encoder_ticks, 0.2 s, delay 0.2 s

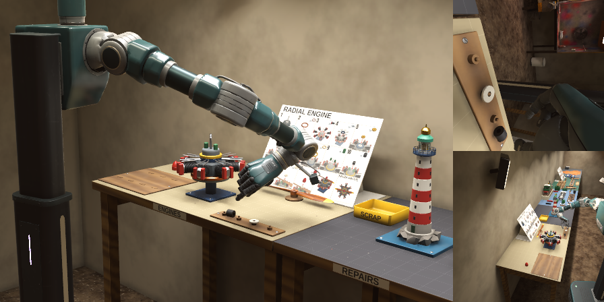R joints 10 71 -33 70 -69 110 -23, 280 -424 881, 6 71 -71, -100 9 1, 20, tips 15 22 124, 15 71 126, 6 43 74, -10 40 66, -21 39 60. Torso joints 793. Base. Camera -1374 -1299 1433, 85 48 -22, 49 -87 0
2159,2858,1677,2839,1265,3295,1784,20,15,22,124,15,71,126,6,43,74,-10,40,66,-21,39,60,793,0,0,2048

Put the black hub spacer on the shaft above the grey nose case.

2165,2812,1662,2826,1240,3268,1795,20,15,22,124,15,71,126,6,43,75,-10,40,67,-21,38,59,793,0,0,2048
